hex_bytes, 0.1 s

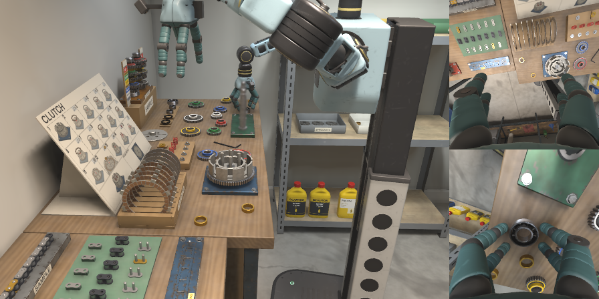R 84 533 1609, 1 100 0, -95 1 -32, 48, tips 19 -32 131, 19 32 131, -19 32 131, -19 -32 131. L -90 174 807, 0 100 0, 22 0 98, 112, tips 19 66 131, 19 -66 131, -19 -66 131, -19 66 131. Base. Camera 561, 0 42 91, 100 0 0

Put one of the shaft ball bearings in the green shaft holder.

80180380F7F58047F2C3580081A8008007EE8008007EE800800812800800800800800800800000800800800800800800800800800800800800800800800
